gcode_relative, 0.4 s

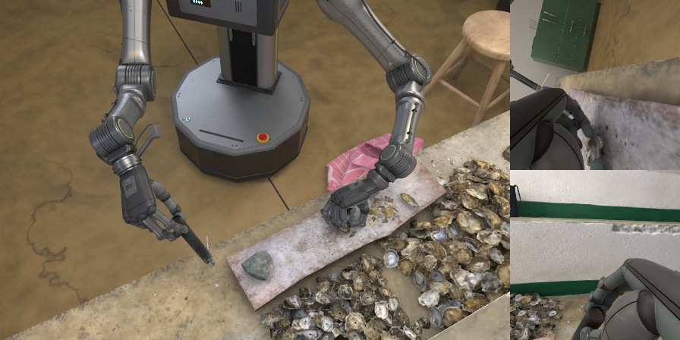R 815 166 289, 0 61 -79, 91 33 26, 18, tips 19 37 147, 29 72 149, 8 73 149, -12 51 67, -26 50 60. L 576 530 50, 57 11 -82, -28 96 -7, 19, tips 19 -29 128, 20 -80 130, 7 -52 82, -11 -49 73, -25 -48 66. Camera 1188 489 1153, -54 -20 -82, -32 95 -2

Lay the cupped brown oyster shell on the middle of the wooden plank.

T1 G91 G1 X0.1 Y-0.4 Z0.0 A0.0 B0.0 C0.0 S2.8
T2 G91 G1 X-0.1 Y0.0 Z0.3 A0.0 B0.0 C0.0 S20.3
T2 M100 (thumb) -0.1 2.6 0.6
T2 M100 (index) -0.1 -3.8 1.0
